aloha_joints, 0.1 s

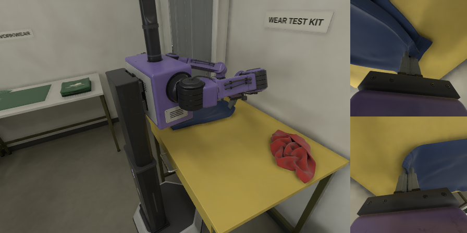R joints 90 12 68 68 -50 -71 -14, 551 14 890, -6 24 -97, -99 10 9, 6. L joints 79 32 86 73 -56 -88 -31, 565 126 893, -11 -23 -97, 99 -11 -8, 4. Torso joints 803. Base. Camera -258 -740 1502, 39 75 -53, 86 -50 -8
[1.375, 0.555, 1.509, 1.280, -0.977, -1.538, -0.538, 0.04, 1.565, 0.201, 1.186, 1.186, -0.865, -1.239, -0.252, 0.07, 0.803, 0.000, 0.000, 0.000]

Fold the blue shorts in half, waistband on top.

[1.383, 0.561, 1.506, 1.289, -0.969, -1.546, -0.529, 0.01, 1.574, 0.206, 1.185, 1.198, -0.861, -1.241, -0.244, 0.05, 0.803, 0.000, 0.000, 0.000]
